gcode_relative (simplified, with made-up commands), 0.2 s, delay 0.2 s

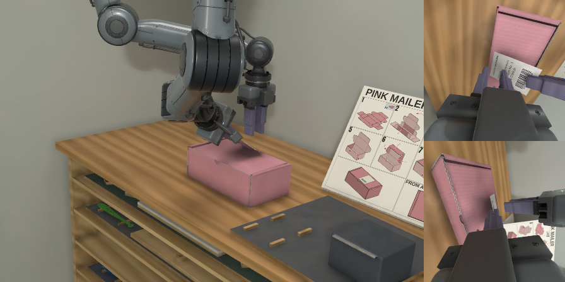R 301 -44 149, 80 24 -56, 57 -1 82, 0. L 387 -42 149, 0 0 -100, -100 2 0, 28. Base. Camera -646 -1022 603, 63 70 -33, 75 -66 4

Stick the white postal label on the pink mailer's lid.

T1 G91 G1 X-3.1 Y0.3 Z-12.4 A0.0 B0.0 C0.0 S0.4
T2 G91 G1 X-5.7 Y-0.2 Z-20.8
